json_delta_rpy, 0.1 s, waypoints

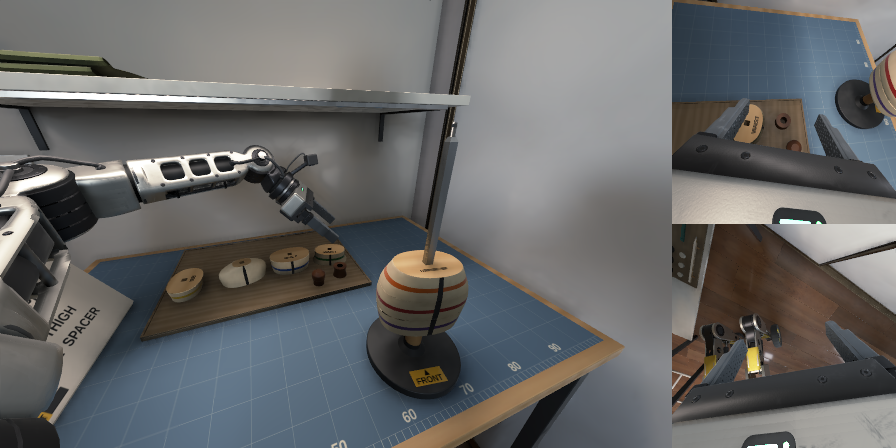R 287 -337 860, 0 0 -100, 0 -100 0, 110. L 539 280 886, 39 -60 -69, -84 -54 -1, 92. Base. Head 28 24. Camera 122 43 1105, 81 43 -41, 47 -88 0

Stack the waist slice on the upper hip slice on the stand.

{"right": {"position": {"x": 0.0, "y": -0.1, "z": -0.1}}, "left": {"position": {"x": 34.2, "y": 23.8, "z": -17.3}, "rotation": {"roll": 0.6, "pitch": -1.8, "yaw": 1.8}}, "base": {"forward": -0.5, "left": -0.1, "turn_left": 0.0}, "head": {"pan": 0.0, "tilt": 0.1}}
